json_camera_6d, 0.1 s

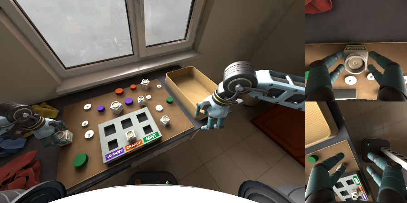R 223 78 437, 0 63 78, 9 77 -63, 53, tips 19 -35 131, 19 34 131, -19 34 131, -19 -34 131. L -471 177 521, 0 63 78, -40 -72 57, 59, tips 19 37 131, 19 -38 131, -19 -38 131, -19 37 131. Base. Head 0 51. Camera 581, 0 -63 -78
{"right": {"position": [0.223, 0.078, 0.437], "rotation": [0.996, -0.071, 0.062, 0.094, 0.773, -0.627], "gripper": 0.053, "thumb": [0.019, -0.035, 0.131], "index": [0.019, 0.034, 0.131], "middle": [-0.019, 0.034, 0.131], "ring": [-0.019, -0.034, 0.131]}, "left": {"position": [-0.471, 0.177, 0.521], "rotation": [-0.918, 0.308, -0.250, -0.396, -0.716, 0.574], "gripper": 0.059, "thumb": [0.019, 0.037, 0.131], "index": [0.019, -0.038, 0.131], "middle": [-0.019, -0.038, 0.131], "ring": [-0.019, 0.037, 0.131]}, "base": [0.000, 0.000, 0.000], "head": [-0.003, 0.888]}

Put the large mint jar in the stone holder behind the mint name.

{"right": {"position": [0.223, 0.079, 0.437], "rotation": [0.996, -0.071, 0.063, 0.094, 0.773, -0.627], "gripper": 0.053, "thumb": [0.019, -0.034, 0.131], "index": [0.019, 0.035, 0.131], "middle": [-0.019, 0.035, 0.131], "ring": [-0.019, -0.035, 0.131]}, "left": {"position": [-0.471, 0.182, 0.526], "rotation": [-0.916, 0.311, -0.253, -0.401, -0.715, 0.572], "gripper": 0.039, "thumb": [0.019, 0.032, 0.131], "index": [0.019, -0.033, 0.131], "middle": [-0.019, -0.033, 0.131], "ring": [-0.019, 0.032, 0.131]}, "base": [0.000, 0.000, 0.000], "head": [-0.003, 0.888]}
